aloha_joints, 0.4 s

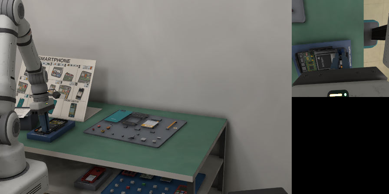R joints -18 19 130 -10 39 -66, 410 87 846, -8 -14 -99, -100 -3 9, 9. Torso joints 427. Base. Camera -952 -996 1539, 87 39 -31, 41 -91 -1
[-0.312, 0.326, 2.274, -0.176, 0.673, -1.147, 0.08, 0.427, 0.000, 0.000, 0.000]

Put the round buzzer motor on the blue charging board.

[-0.312, 0.328, 2.273, -0.177, 0.671, -1.146, 0.12, 0.427, 0.000, 0.000, 0.000]
